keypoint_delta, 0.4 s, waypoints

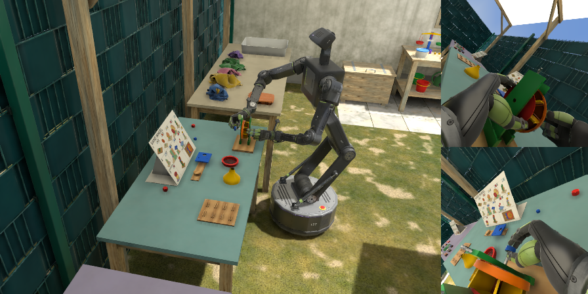R 124 1159 2179, -7 33 -94, -99 8 10, 11, tips 15 32 125, 24 58 125, 7 58 125, -10 43 56, -22 42 51. L 215 1167 2144, -97 -6 22, 18 38 91, 82, tips 14 3 124, 23 -95 126, 6 -95 125, -10 -43 56, -22 -42 51. Base. Camera 1282, 1 52 86, 100 -2 0

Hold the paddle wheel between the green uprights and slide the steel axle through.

R501496507507500499493501500t500498500i500505500m500506500r500499504l500499504 L500500500497494486503505513t504456496i499526500m500521498r500500500l500500500 B500500500
